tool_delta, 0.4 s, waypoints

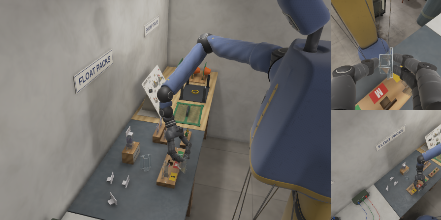R 124 960 1160, 37 75 -55, -83 0 -56, 26, tips 0 -25 176, 15 23 178, -15 24 178. Base. Camera 1103, 1 50 87, 100 -3 0

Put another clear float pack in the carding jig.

R461501455466501539485t500504499i500497499m500498499 B500500500
